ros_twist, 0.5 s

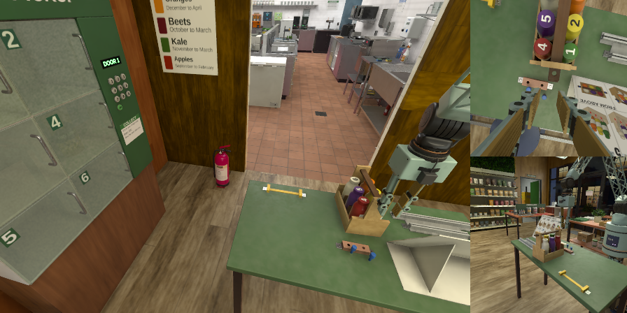R 681 -180 239, 0 0 -100, 9 -100 0, 36. Base. Camera 65 231 814, 79 20 -57, 24 -97 0

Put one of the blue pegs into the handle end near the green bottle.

twist: {linear: {x: -0.116, y: 0.004, z: -0.180}, angular: {x: 0.00, y: 0.00, z: 0.00}}
gripper: {position: 0.036}
cmd_vel: {linear: {x: 0.000, y: 0.000}, angular: {z: 0.000}}
